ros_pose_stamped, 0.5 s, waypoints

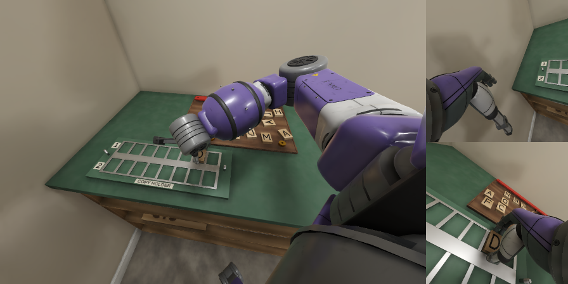R 431 -221 42, 2 2 -100, 64 -77 0, 54, tips 15 12 125, 24 80 126, 7 80 126, -10 42 56. L 525 251 247, 0 0 -100, -100 0 0, 96, tips 15 12 123, 21 -106 124, 4 -106 125, -13 -107 122. Base. Head -40 47. Camera 152 -51 448, 52 -44 -73, -64 -76 0
right_pose: {position: {x: 0.4311, y: -0.2213, z: 0.0418}, orientation: {x: -0.940, y: -0.341, z: -0.010, w: 0.005}}
right_gripper: {position: 0.0535}
right_thumb: {thumb_x: 0.0149, thumb_y: 0.0118, thumb_z: 0.1245}
right_index: {index_x: 0.0237, index_y: 0.0801, index_z: 0.1257}
right_middle: {middle_x: 0.0065, middle_y: 0.0805, middle_z: 0.1255}
right_ring: {ring_x: -0.0099, ring_y: 0.0419, ring_z: 0.0557}
left_pose: {position: {x: 0.5253, y: 0.2512, z: 0.2470}, orientation: {x: 0.707, y: -0.707, z: -0.001, w: 0.001}}
left_gripper: {position: 0.0960}
left_thumb: {thumb_x: 0.0150, thumb_y: 0.0120, thumb_z: 0.1231}
left_index: {index_x: 0.0211, index_y: -0.1057, index_z: 0.1242}
left_middle: {middle_x: 0.0040, middle_y: -0.1062, middle_z: 0.1253}
left_ring: {ring_x: -0.0126, ring_y: -0.1069, ring_z: 0.1215}
base: {forward: 0.0000, left: 0.0000, turn_left: 0.000}
head: {pan: -0.701, tilt: 0.822}

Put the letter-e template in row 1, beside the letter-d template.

right_pose: {position: {x: 0.4582, y: -0.2921, z: 0.0780}, orientation: {x: -0.940, y: -0.342, z: -0.010, w: 0.005}}
right_gripper: {position: 0.0627}
right_thumb: {thumb_x: 0.0149, thumb_y: 0.0073, thumb_z: 0.1245}
right_index: {index_x: 0.0237, index_y: 0.0857, index_z: 0.1257}
right_middle: {middle_x: 0.0065, middle_y: 0.0851, middle_z: 0.1255}
right_ring: {ring_x: -0.0098, ring_y: 0.0402, ring_z: 0.0645}
left_pose: {position: {x: 0.5252, y: 0.2511, z: 0.2471}, orientation: {x: 0.707, y: -0.707, z: -0.001, w: 0.001}}
base: {forward: 0.0001, left: 0.0001, turn_left: 0.000}
